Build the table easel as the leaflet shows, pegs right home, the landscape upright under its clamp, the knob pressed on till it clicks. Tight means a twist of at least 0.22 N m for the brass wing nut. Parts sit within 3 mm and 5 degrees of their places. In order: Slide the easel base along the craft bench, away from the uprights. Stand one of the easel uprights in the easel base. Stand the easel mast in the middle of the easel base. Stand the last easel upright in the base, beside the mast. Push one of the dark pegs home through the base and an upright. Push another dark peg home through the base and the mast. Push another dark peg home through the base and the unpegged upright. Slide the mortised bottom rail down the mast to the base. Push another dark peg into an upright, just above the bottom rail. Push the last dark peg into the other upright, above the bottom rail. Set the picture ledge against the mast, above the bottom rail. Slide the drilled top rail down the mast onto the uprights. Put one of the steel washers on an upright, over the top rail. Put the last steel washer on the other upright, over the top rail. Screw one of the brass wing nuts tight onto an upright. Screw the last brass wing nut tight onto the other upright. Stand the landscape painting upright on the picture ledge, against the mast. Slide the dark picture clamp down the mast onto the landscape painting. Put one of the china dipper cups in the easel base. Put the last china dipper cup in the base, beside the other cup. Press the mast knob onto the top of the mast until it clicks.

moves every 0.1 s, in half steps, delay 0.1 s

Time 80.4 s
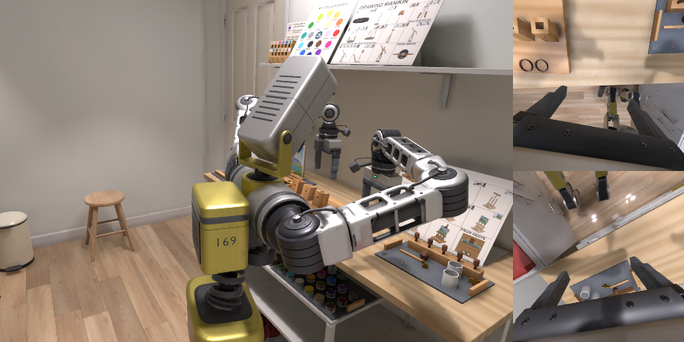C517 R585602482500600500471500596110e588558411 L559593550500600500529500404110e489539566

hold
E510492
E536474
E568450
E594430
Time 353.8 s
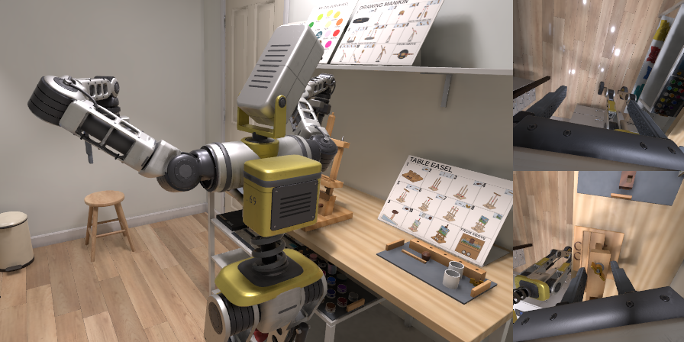C517 R559569625482598489558520579044e530529573 L386574508500600500585500553110e389522436

R500500500513436506500e509472487
R499500499518408510500
R500500500518400510500e508486494
R500500500519400512500
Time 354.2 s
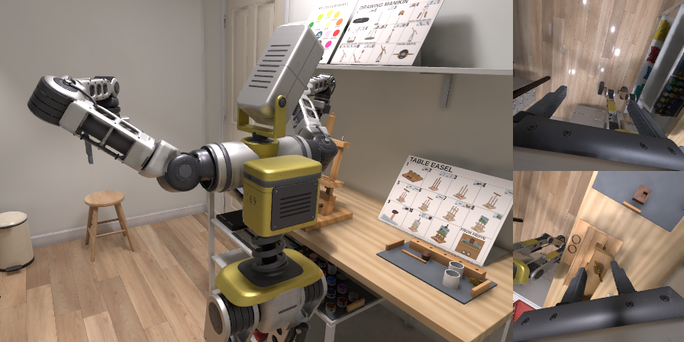C517 R559569625482598489511513599044e532524570 L386574508500600500585500553110e389522436

R501500499518400513500
R500500500518398510500e512488495
R500500500518398510500
R500500500519400512500
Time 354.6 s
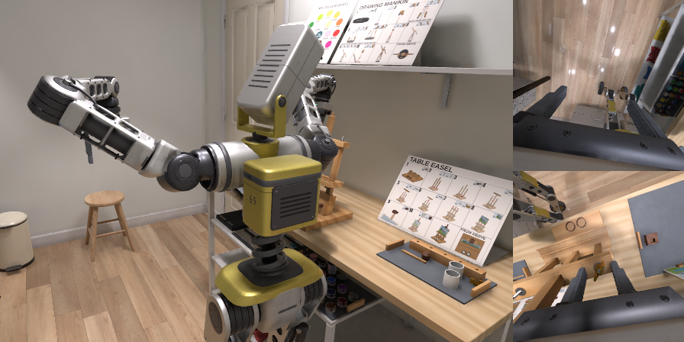C517 R559569625482598489438498579044e534522569 L386574508500600500585500553110e389522436

R500500500519400512500e514484494
R500500500518400510500
R500498500518398510500
R500500500519398512500
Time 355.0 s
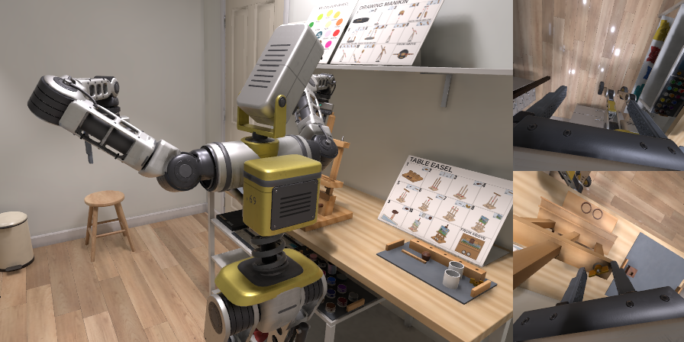C517 R559569625482598489402484513044e536519567 L386574508500600500585500553110e389522436

R500500500518400513500
R500500500518400510500e517490493
R500500500518398510500
R500500500513422509460
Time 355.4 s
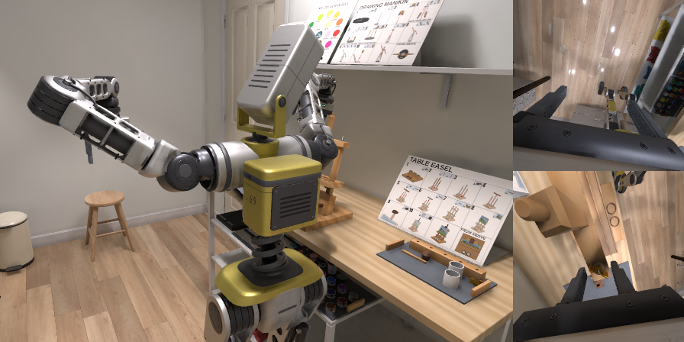C517 R559569625482598489423479439044e539517566 L386574508500600500585500553110e389522436

R500500500507464504460
R500500500503492500462
R500498500500500500500
hold
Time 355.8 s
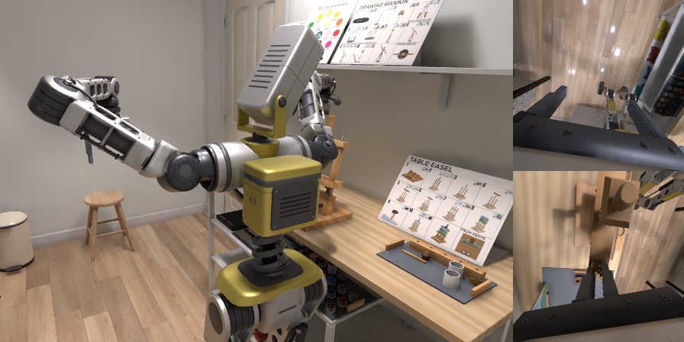C517 R559569625482598489442480421013e540517566 L386574508500600500585500553110e389522436

hold
R499498499497522497500
R499498499488564492500
R500500500482592490500
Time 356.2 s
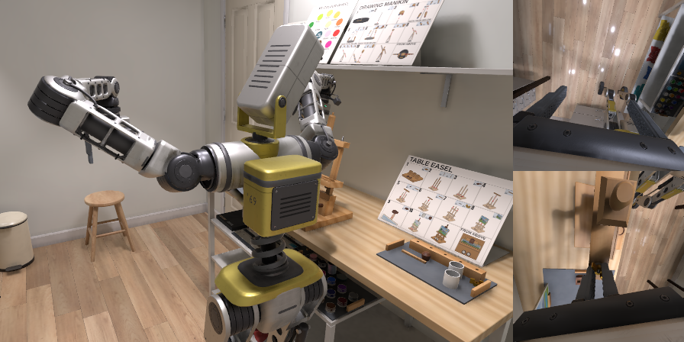C517 R559569625482598489432480430013e538518566 L386574508500600500585500553110e389522436

R500500500482600490500e488510508
R500498500482600490500
R500498500482600490500
R500500500481602488500e489512506
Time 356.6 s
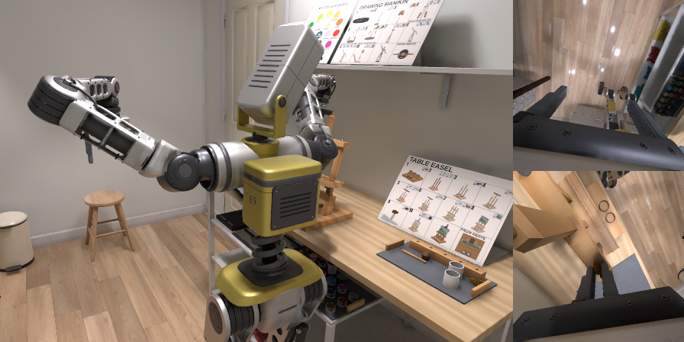C517 R559569625482598488402482499013e535521568 L386574508500600500585500553110e389522436

R499498501481602488500
R500498500482600490500
R500498500484600488500e490508505
R500500500484602488500
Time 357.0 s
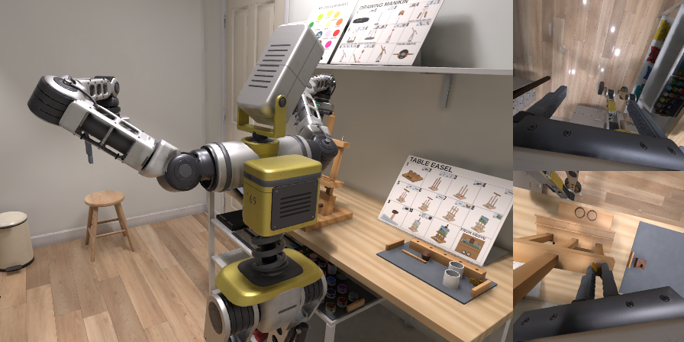C517 R559569625482598488428495569013e533523570 L386574508500600500585500553110e389522436

R500500500484602488500
R500500500484602488500e492508506
R500500500482602487500
R501500501484602488500
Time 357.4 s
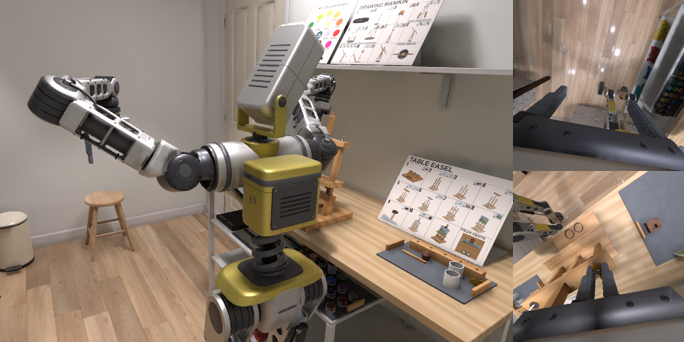C517 R559569625482598489497511599013e531526571 L386574508500600500585500553110e389522436

R501500501484600488500e496508504
R501500501487578491500
R500500500494538495500
hold
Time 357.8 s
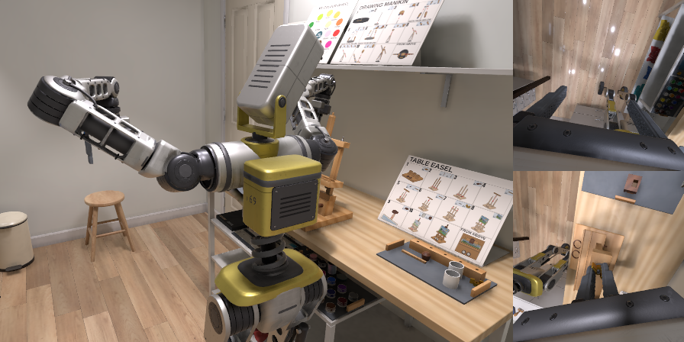C517 R559569625482598489557520580013e530528572 L386574508500600500585500553110e389522436

hold
hold
R501500501500500500531
hold
hold
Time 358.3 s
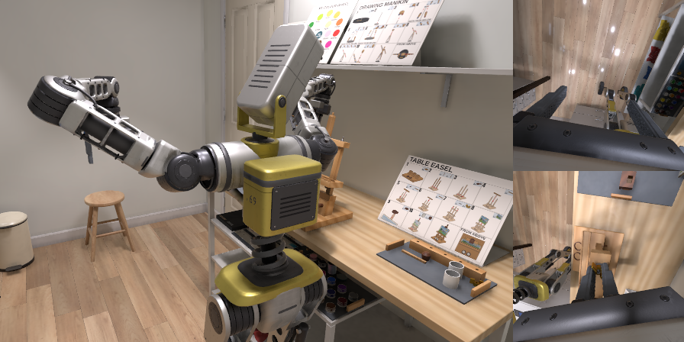C517 R559569625482598489558520579031e530528572 L386574508500600500585500553110e389522436

hold
R499498499504478501500
R500500500513436506500
R500500500518408510500e505486494
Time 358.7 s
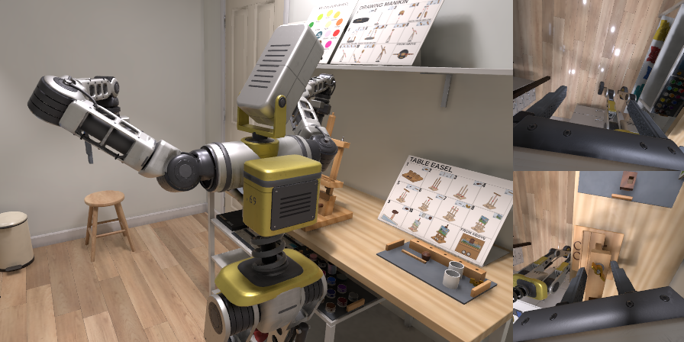C517 R559569625482598489546518587044e530527572 L386574508500600500585500553110e389522436

R500500500518400513500
R500498500518400513500
R500500500518400510500e508486494
R500500500518398510500
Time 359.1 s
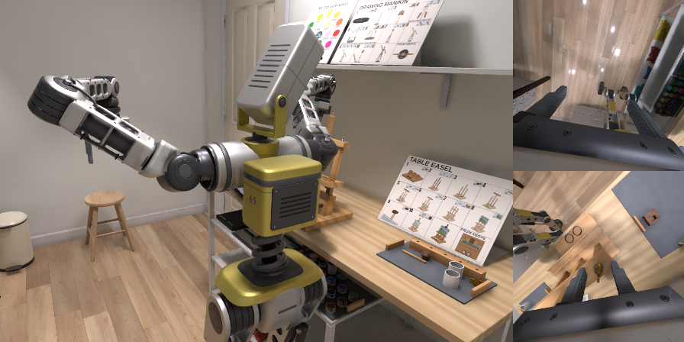C517 R559569625482598489473506596044e532524570 L386574508500600500585500553110e389522436

R500500500519398512500
R500500500519400512500e509486492
R500500500519400512500
R500500500519398512500
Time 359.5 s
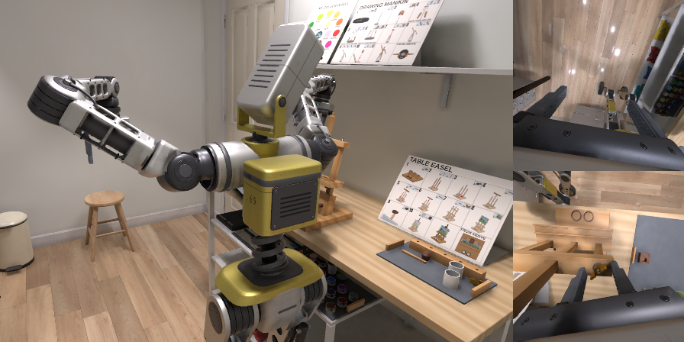C517 R559569625482598489414490550044e534522569 L386574508500600500585500553110e389522436

R500500500518398510500e512486492
R500500500518400510500
R500498500519400512500
R500500500519400512500e515486492
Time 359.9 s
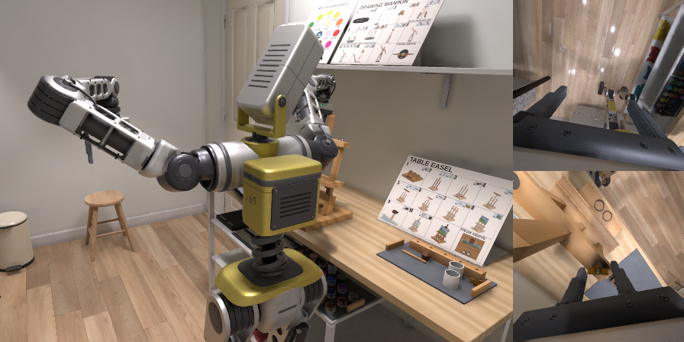C517 R559569625482598489405480474044e536519567 L386574508500600500585500553110e389522436

R500500500518400510500
R500500500513422509460
R500500500507462504460
R500500500501490501468
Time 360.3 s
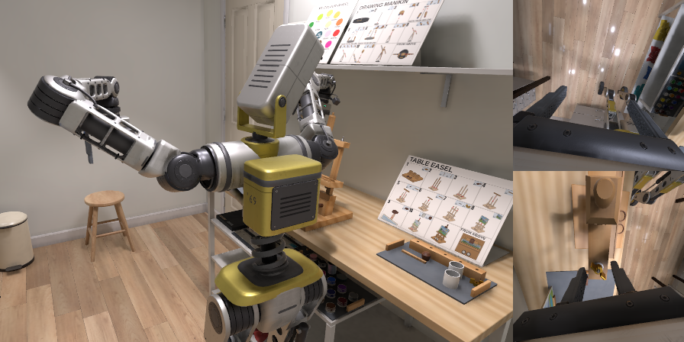C517 R559569625482598489441480422017e538517566 L386574508500600500585500553110e389522436

hold
R500500500496524496500e500500500
R500500500488564492500
R500500500482592490500
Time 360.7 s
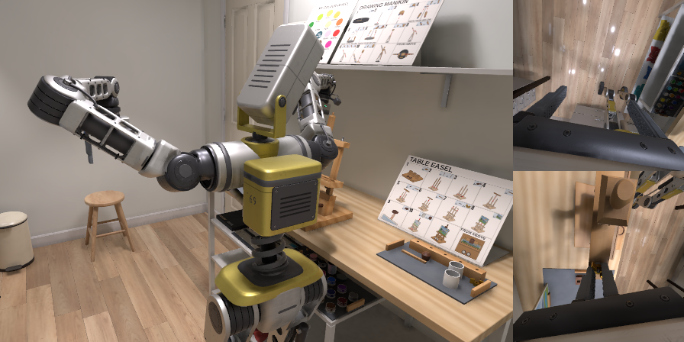C517 R559569625482598489432479430013e538518567 L386574508500600500585500553110e389522436

R500500500481600488500e486510506
R499500499481600488500
R499500499482602490500
R500500500481602488500e489514506
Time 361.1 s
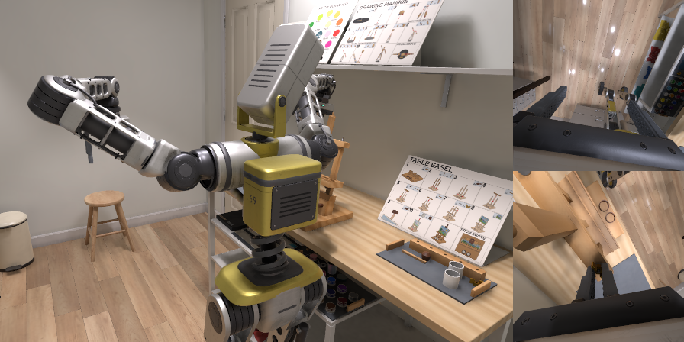C517 R559569625482598489402482499013e534521568 L386574508500600500585500553110e389521436

R500500500481600488500
R500500500482600490500e492510503
R500500500484602488500
R499500501484602488500
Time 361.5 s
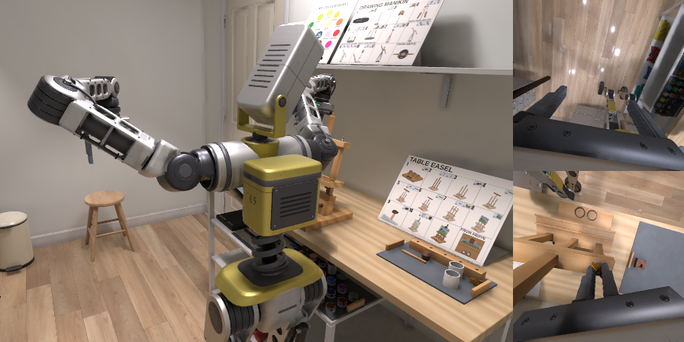C517 R559569625482598488428495569013e532523570 L386574508500600500585500553110e389522436

R499500501482602490500e493510505
R500500500482602490500
R500500500484602488500
R499500501482600487500e493510505
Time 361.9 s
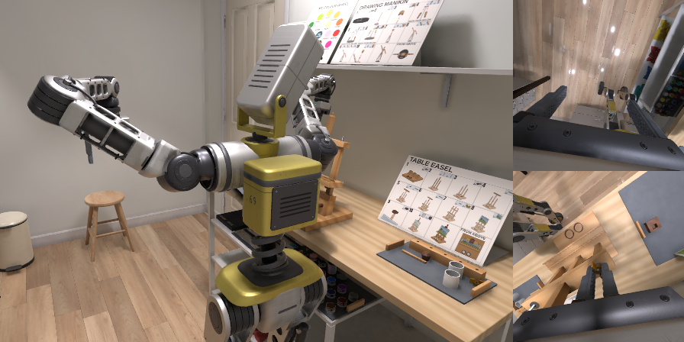C517 R559569625482598489497511599013e530527571 L386574508500600500585500553110e389522436

R500500503482600490500
R501500501487578491500
R500500500494538495500
hold
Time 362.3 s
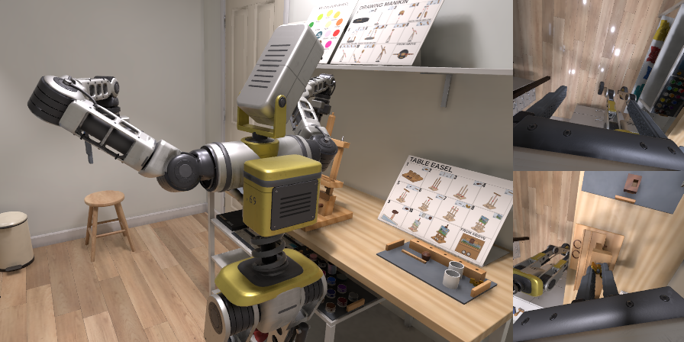C517 R559569625482598489557520580013e530528572 L386574508500600500585500553110e389522436

hold
hold
R501500501500500500531
hold
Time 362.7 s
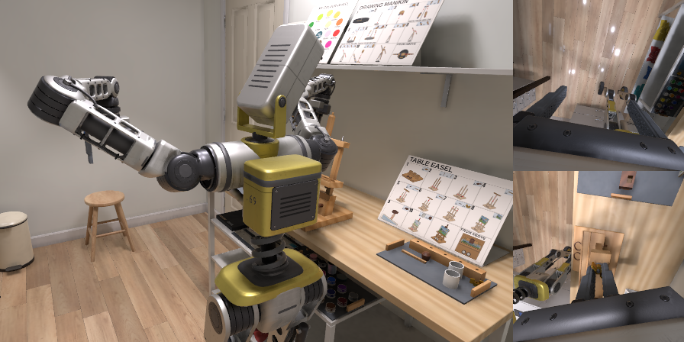C517 R559569625482598489558520579018e530528572 L386574508500600500585500553110e389522436

R500500500
hold
R500500500506478502500
R500500500512436508500e504488493
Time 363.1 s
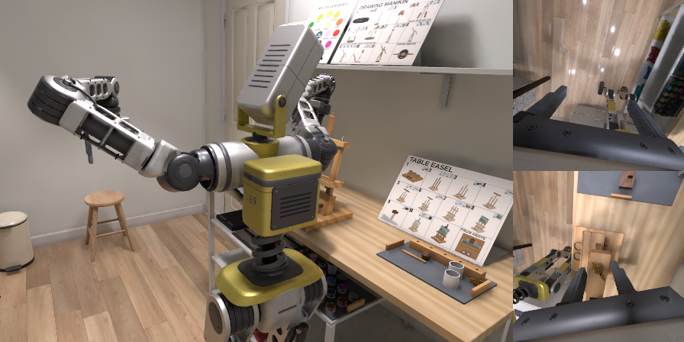C517 R559569625482598489552519583044e530528572 L386574508500600500585500553110e389522436

R500500500518408510500
R500500500519400512500
R500500500518400510500e508486494
R500500500518400510500
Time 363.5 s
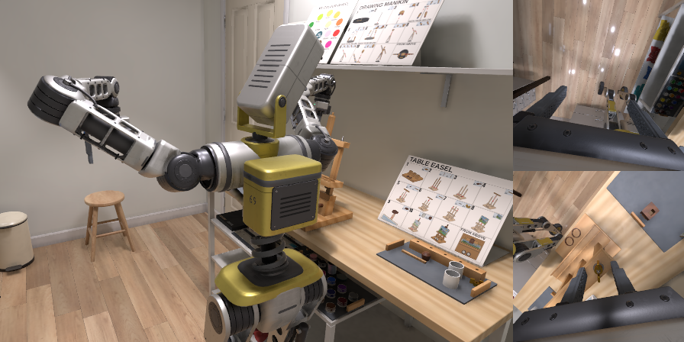C517 R559569625482598489482508598044e531525571 L386574508500600500585500553110e389522436

R501500499519398512500
R501500499519398512500e510488495
R500500500518400510500
R500500500518400510500e512486492
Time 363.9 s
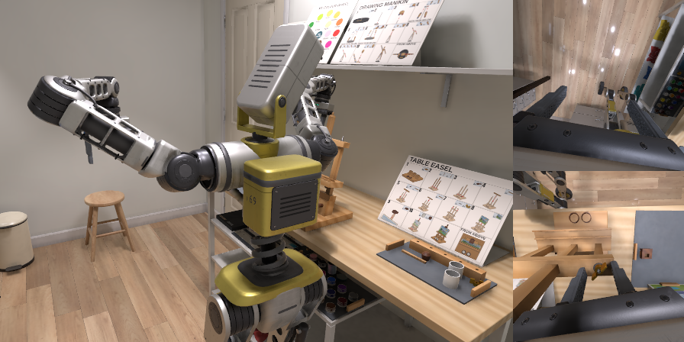C517 R559569625482598489419492558044e533523569 L386574508500600500585500553110e389522436

R500500500518398510500
R500498500519398512500
R500500500518400513500e515486492
R500500500516400512500
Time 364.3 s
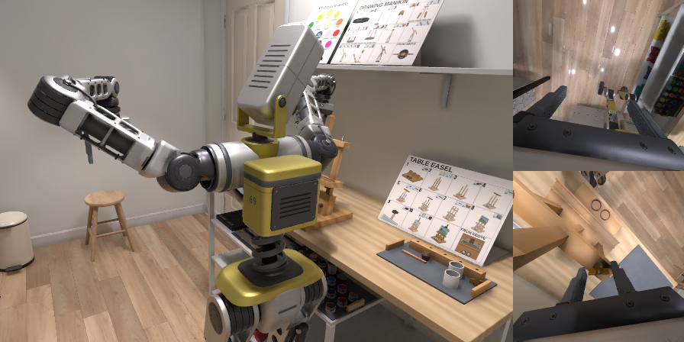C517 R559569625482598489403480484044e536520568 L386574508500600500585500553110e389522436

R500500500519400512500e515486492
R500500500519398512500
R500500500515422508460
R500500500507464504460
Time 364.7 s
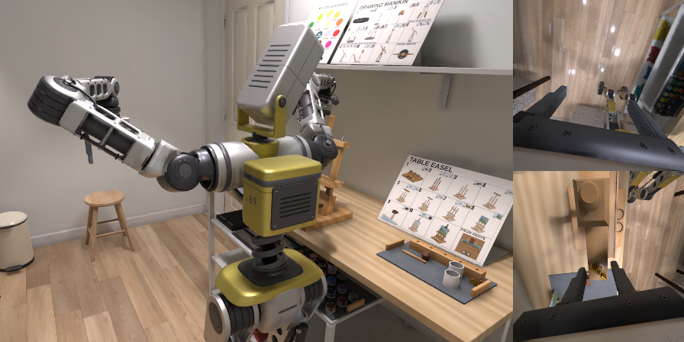C517 R559569625482598489439480423042e538518566 L386574508500600500585500553110e389522436

R500500500501490501460
R500500500500500500487
hold
hold
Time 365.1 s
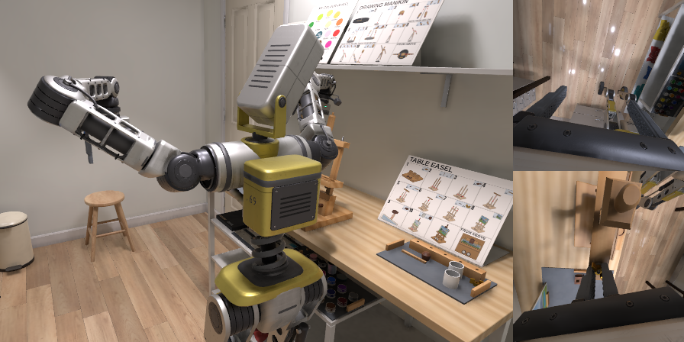C517 R559569625482598489442480421013e538517566 L386574508500600500585500553110e389522436

R499500501496522496500e500500500
R499500501488564492500
R500500500482592490500
R500500500481600488500e486512506
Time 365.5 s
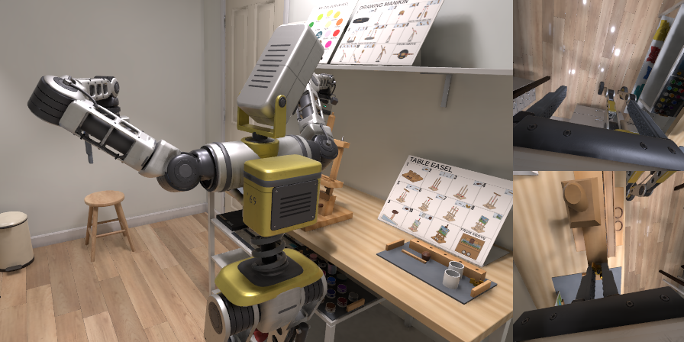C517 R559569625482598488415479453013e537519567 L386574508500600500585500553110e389522436

R500500500481600488500
R500500500482600490500
R500500500482602490500e488510505
R500500500481602488500
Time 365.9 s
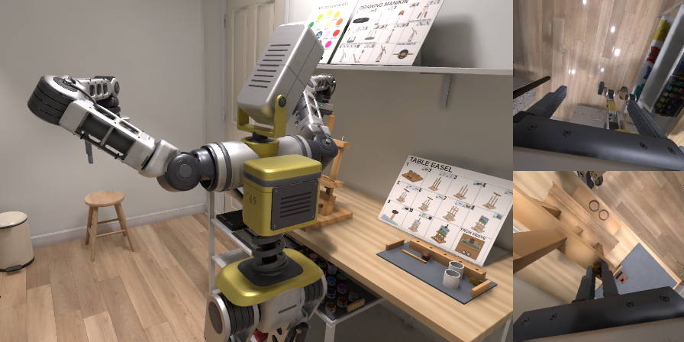C517 R559569625482598488405486528013e534522569 L386574508500600500585500553110e389521436

R500500500481600488500e492512503
R500500500484600488500
R500500500482602487500
R500500500481602488500e493510505
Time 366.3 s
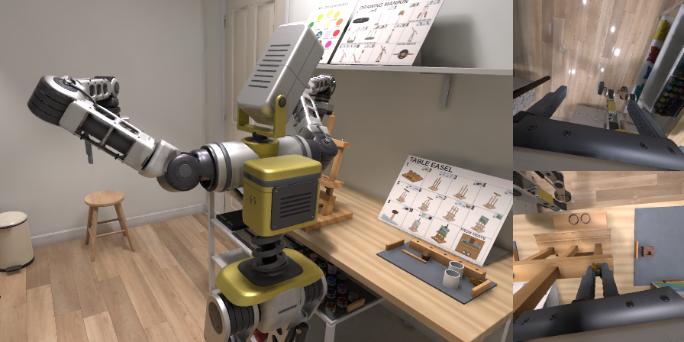C517 R559569625482598489451501587013e532525570 L386574508500600500585500553110e389522436

R500500500482602490500
R500500500484602488500
R500500500482600487500e493510505
R500500500481600488500
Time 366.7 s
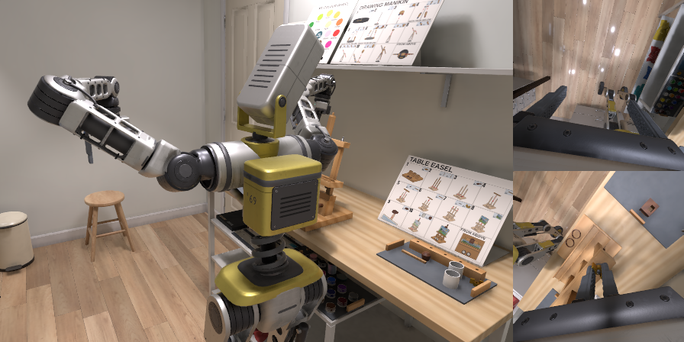C517 R559570625482598489525516595013e530527571 L386574508500600500585500553110e389522436

R500500500487578491500
R500500500494538495500
R500500500499510499500
hold
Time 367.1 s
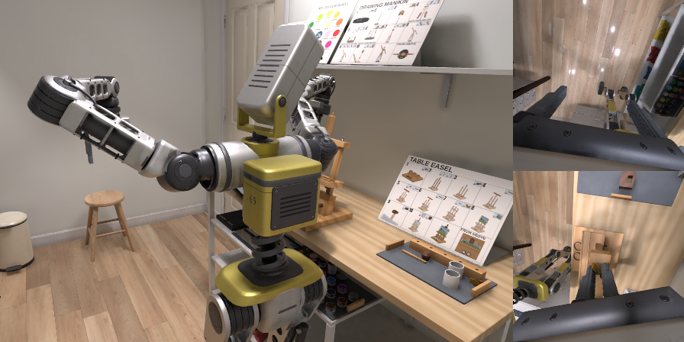C517 R559570625482598489558520579013e530528572 L386574508500600500585500553110e389522436

hold
R500500500500500500531
hold
hold
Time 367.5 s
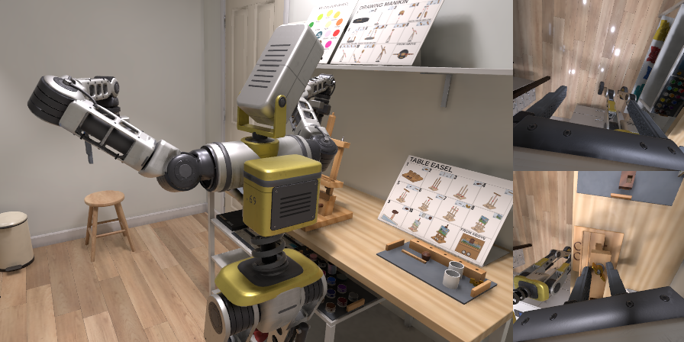C517 R559570625482598489558520579044e530528572 L386574508500600500585500553110e389522436

hold
R500500500506476502500
R500500500512436508500e505488494
R500500500516408512500
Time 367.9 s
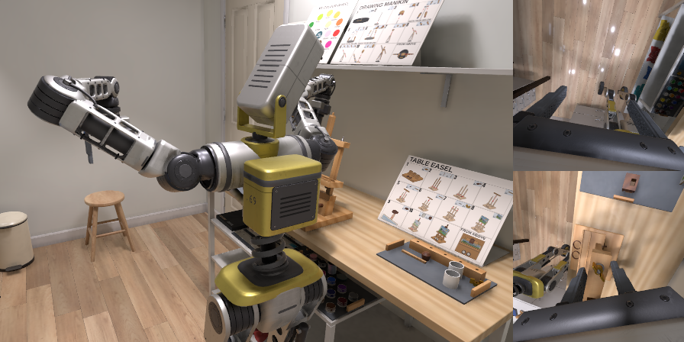C517 R559570625482598489538517591044e530527572 L386574508500600500585500553110e389522436

R500500500519400512500
R500500500519400512500e507486493
R500500500518400510500
R501500501518400510500
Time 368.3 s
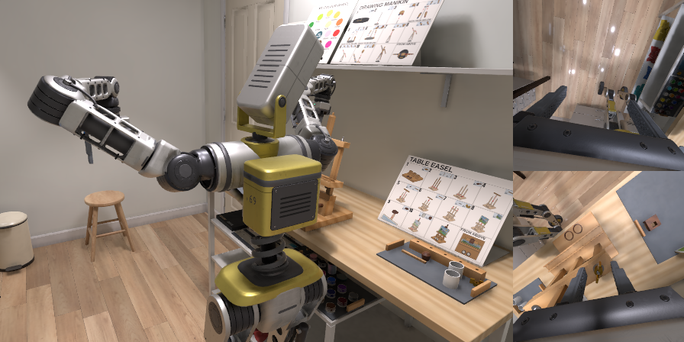C517 R559570625482598489464504593044e532525570 L386574508500600500585500553110e389522436

R500500500519398512500e509486492
R500500500519398512500
R500498500519400512500
R500500500518400510500e512486492
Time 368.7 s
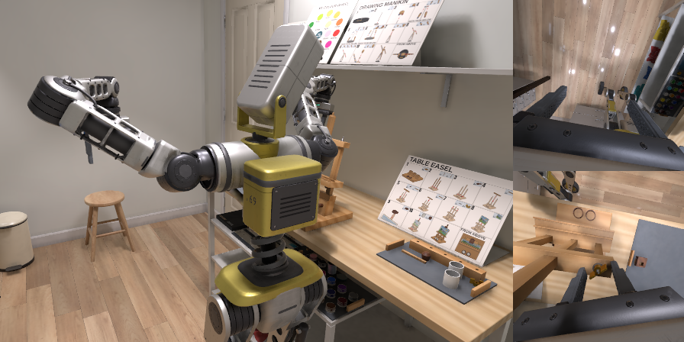C517 R559569625482598489410488541044e533522569 L386574508500600500585500553110e389522436

R500500500518398510500
R500500500519398512500
R500500500519400512500e512486492
R500500500518400510500
